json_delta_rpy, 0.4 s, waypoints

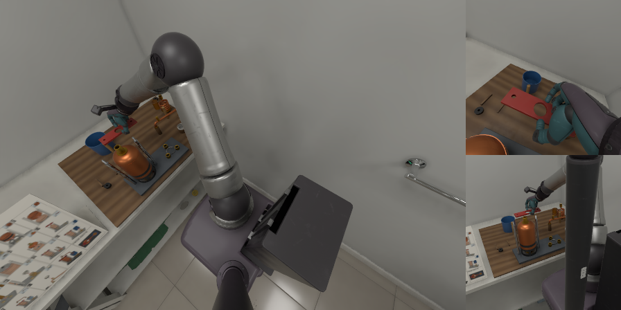R 661 15 981, 0 34 -94, 100 1 1, 24, tips 17 21 107, 16 74 108, 6 45 63, -10 42 56, -22 42 50. Base. Camera -18 98 1547, 30 -42 -86, -81 -58 0

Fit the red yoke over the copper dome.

{"arm": {"position": {"x": -107.9, "y": 52.2, "z": 77.3}, "rotation": {"roll": 2.2, "pitch": 0.4, "yaw": 0.6}, "grip": 0.09, "thumb": {"thumb_x": 0.0, "thumb_y": 20.0, "thumb_z": -8.0}, "index": {"index_x": 3.5, "index_y": -19.9, "index_z": -8.4}, "middle": {"middle_x": 0.0, "middle_y": -0.8, "middle_z": -0.3}, "ring": {"ring_x": 0.0, "ring_y": 1.0, "ring_z": 0.0}, "little": {"little_x": 0.4, "little_y": 0.0, "little_z": -0.1}}}
